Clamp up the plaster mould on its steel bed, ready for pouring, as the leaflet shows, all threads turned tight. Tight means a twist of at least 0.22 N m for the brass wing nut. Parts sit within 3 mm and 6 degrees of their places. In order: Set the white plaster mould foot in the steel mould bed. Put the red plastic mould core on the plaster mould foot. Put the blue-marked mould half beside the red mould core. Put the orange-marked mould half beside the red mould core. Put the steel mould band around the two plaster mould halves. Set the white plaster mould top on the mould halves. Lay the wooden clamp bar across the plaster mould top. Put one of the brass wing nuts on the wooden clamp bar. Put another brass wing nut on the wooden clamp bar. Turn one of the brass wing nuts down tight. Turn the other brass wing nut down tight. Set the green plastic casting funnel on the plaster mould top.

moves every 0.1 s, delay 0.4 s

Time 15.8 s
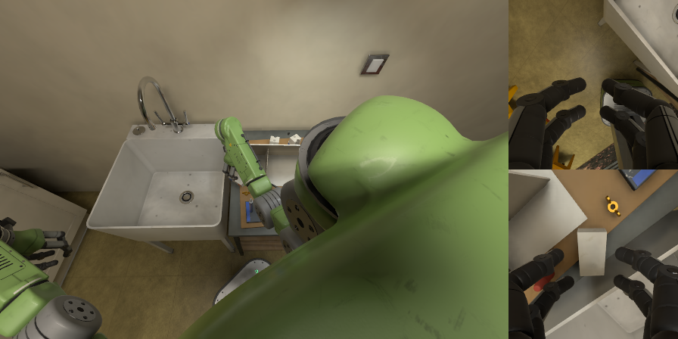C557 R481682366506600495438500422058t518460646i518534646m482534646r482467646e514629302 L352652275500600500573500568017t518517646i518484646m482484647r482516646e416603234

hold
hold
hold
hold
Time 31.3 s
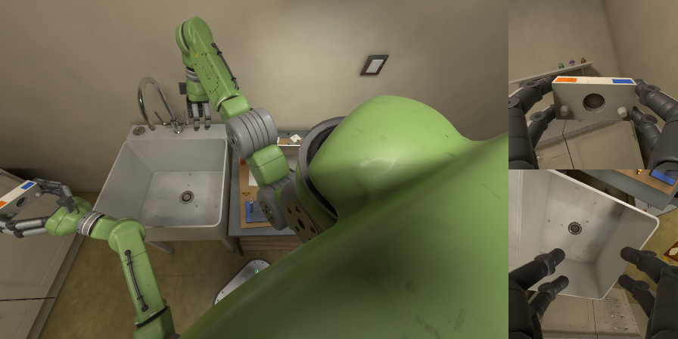C557 R452618382483597484545493411062t518461646i518539646m482538646r482461647e499579328 L359608296406474521514524596083t518551647i518451647m482451647r482551647e452636215

R564509529508472496500 L560538503518488464500
R565507528507473496500e523503512 L564533503517487466500
R560508523506475496500 L566528502515486468500
R554505520505478496500 L568522502513485470500
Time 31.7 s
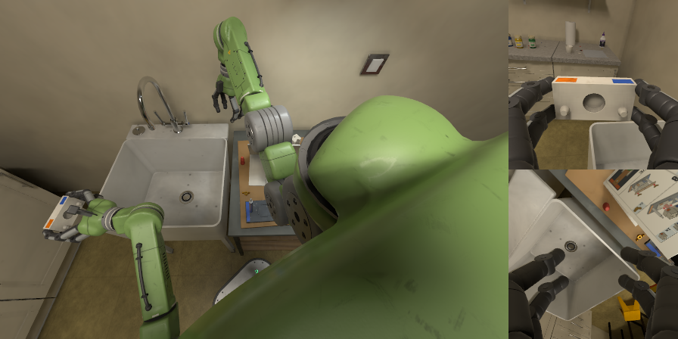C557 R478622398488599491577503436062t518461646i518539646m482538646r482461647e509580333 L373627296403523512509487599083t518551647i518451647m482451647r482551647e453633216

R542504515503482496500 L569517503511484471500
R530502510502487497500 L570514503509484472500
R516501504502493498500 L570509503508483473500
R506499500 L571505503507483474500
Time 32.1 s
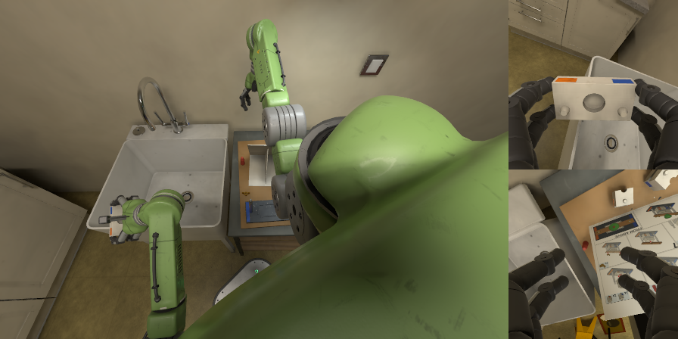C557 R504627410495600497595503469062t518461646i518539646m482538646r482461647e518582338 L400643297423563508481465592083t518551647i518451647m482451647r482551647e454631220

L572500503505482474500
R499498498 L570497502503483475500
L564493501502484478500
Re499506503 L557492501501486481500
